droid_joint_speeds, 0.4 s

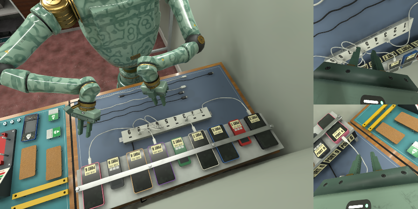R joints 81 64 -109 127 62 -113 -21, 428 -378 143, 49 -51 -71, -72 -69 0, 28. L joints 62 6 -74 97 87 -134 80, 452 -12 145, 34 10 -94, 67 67 31, 32. Torso joints 389. Base. Camera 781 -194 832, -42 21 -88, 47 88 -1

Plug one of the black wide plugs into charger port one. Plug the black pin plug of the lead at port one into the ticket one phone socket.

[-0.02, -0.22, -0.05, -0.09, 0.61, -0.58, 0.91, 0.75, 0.14, 0.01, -0.15, -0.17, 0.54, -0.30, -0.27, 0.71, 0.001, 0.000, 0.000, 0.000]
